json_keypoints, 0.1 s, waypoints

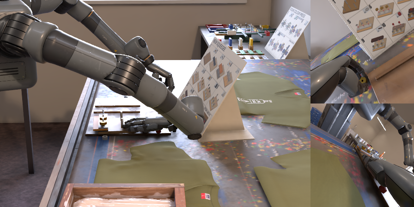R 480 -104 -24, -17 26 -95, -54 78 32, 28, tips 58 103 74, 33 143 96, 6 154 99, -22 144 97. L 689 279 18, -4 -9 -100, -95 32 0, 16, tips 17 -30 123, 25 -62 124, 6 -63 124, -13 -41 60. Base. Camera -84 -1615 657, 35 88 -32, 93 -37 0
{"right": {"points": [501.0, -135.1, 89.9, 493.1, -122.6, -31.6, 467.1, -84.6, -16.4], "thumb": [58.1, 103.3, 73.7], "index": [33.3, 142.9, 96.2], "middle": [5.6, 153.6, 99.1], "ring": [-21.9, 144.4, 97.1]}, "left": {"points": [693.1, 290.3, 137.3, 671.9, 285.1, 17.9, 705.8, 273.5, 17.8], "thumb": [17.0, -30.1, 122.9], "index": [24.9, -61.8, 123.7], "middle": [5.6, -63.2, 124.2], "ring": [-13.3, -40.6, 59.8]}, "base": [0.0, 0.0, 0.000]}

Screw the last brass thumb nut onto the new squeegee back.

{"right": {"points": [500.8, -133.8, 89.7, 492.5, -121.3, -31.7, 467.3, -84.6, -17.1], "thumb": [58.7, 103.1, 73.7], "index": [33.3, 141.9, 96.6], "middle": [5.6, 151.3, 102.1], "ring": [-22.0, 143.7, 96.7]}, "left": {"points": [691.4, 289.5, 142.6, 676.7, 281.5, 23.3, 696.8, 274.5, 23.2], "thumb": [18.4, -42.8, 119.1], "index": [24.0, -56.4, 121.9], "middle": [5.6, -56.2, 121.3], "ring": [-13.3, -41.1, 58.1]}}
